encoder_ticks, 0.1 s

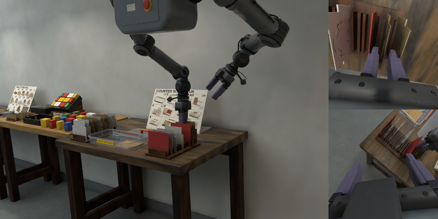R joints 55 15 -77 75 -70 8 -12, 389 71 1141, -39 56 -74, 53 79 32, 94. L joints 46 33 -79 46 -58 -14 13, 468 359 934, -6 -1 -100, 99 15 -7, 22. Torso joints 748. Base. Camera -917 -1040 1398, 65 73 -19, 74 -67 -6
2676,2219,1177,2896,1248,2138,1908,94,2573,2428,1155,2568,1391,1890,2201,22,748,0,0,2048

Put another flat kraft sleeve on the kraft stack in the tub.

2676,2219,1177,2896,1248,2138,1908,94,2573,2428,1155,2569,1391,1890,2201,0,748,0,0,2048
